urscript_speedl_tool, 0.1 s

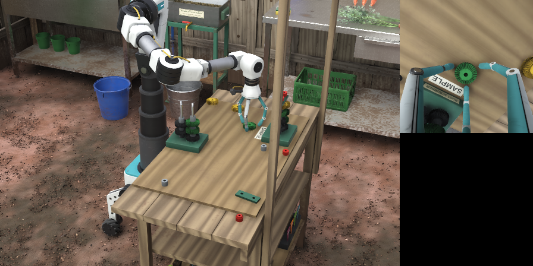R 217 1263 2224, 0 100 0, 36 0 93, 73, tips 0 -42 199, 37 21 200, -37 21 200. Base. Camera 1290, 0 51 86, 100 0 0

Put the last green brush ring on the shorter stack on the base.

speedl(in_tool([0.000, 0.000, 0.000, 0.00, 0.00, 0.00]), a=5)
rq_move(161)
set_thumb([0.000, -0.065, 0.000])
set_index([0.046, 0.027, 0.000])
set_middle([-0.048, 0.029, 0.000])
set_base([0.000, 0.000, 0.00])
